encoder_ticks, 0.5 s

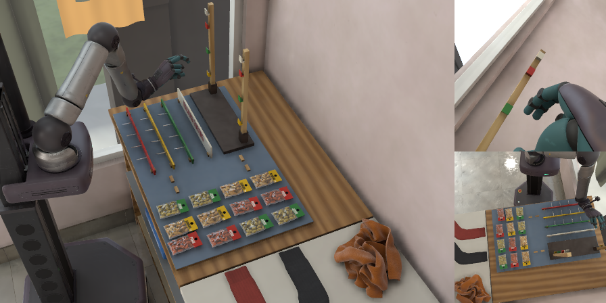R joints -53 62 1 100 30 -93 -10, 518 439 217, 88 34 -33, 31 12 94, 47, tips 15 18 124, 24 79 126, 6 81 125, -10 40 66, -22 39 59. Torso joints 732. Base. Camera 360 -1272 1501, 14 69 -72, 98 -18 1
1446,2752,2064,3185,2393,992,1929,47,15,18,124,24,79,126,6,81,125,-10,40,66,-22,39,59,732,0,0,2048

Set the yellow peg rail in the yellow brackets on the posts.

1534,2543,2112,3446,2384,1385,1973,26,15,28,123,23,69,125,6,69,124,-10,40,66,-22,39,59,732,0,0,2048
